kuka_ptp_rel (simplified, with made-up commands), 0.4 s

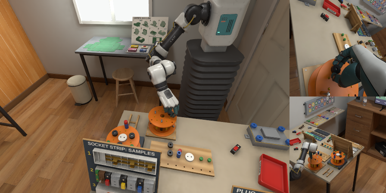R joints 5 40 114 58 -78 -21, 437 -314 112, -1 0 -100, 77 63 -1, 19, tips 14 31 124, 24 64 126, 6 65 125, -10 40 58, -21 40 53. Torso joints 387. Base. Camera 978 -399 685, -76 -6 -65, -5 100 -4

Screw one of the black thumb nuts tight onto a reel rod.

PTP_REL {A1 -0.67, A2 -19.58, A3 4.67, A4 -41.90, A5 -8.53, A6 33.18}
GRIP(3.5)
SET_ring({ring_x -0.8, ring_y 1.5, ring_z -1.4})
